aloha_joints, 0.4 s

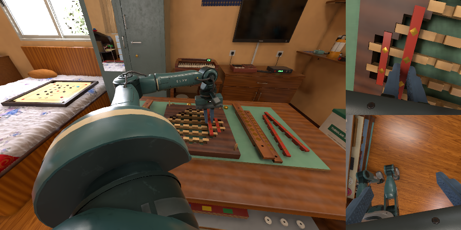R joints -7 130 35 98 -45 103 -151, 350 -329 1141, 0 0 -100, 0 -100 0, 110. L joints 62 84 -59 97 -86 86 -108, 420 458 861, 11 -14 -98, -85 50 -17, 13. Torso joints 285. Base. Head 66 35. Camera 66 80 1230, 34 75 -57, 91 -41 0
[1.088, 1.460, -1.026, 1.698, -1.497, 1.497, -1.882, 0.12, -0.121, 2.275, 0.605, 1.717, -0.789, 1.806, -2.630, 1.00, 0.285, 0.000, 0.000, 0.000, 1.149, 0.607]

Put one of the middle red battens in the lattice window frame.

[1.084, 1.460, -1.028, 1.696, -1.499, 1.488, -1.885, 0.06, -0.121, 2.276, 0.605, 1.717, -0.790, 1.806, -2.630, 1.00, 0.285, 0.000, 0.000, 0.000, 1.149, 0.607]
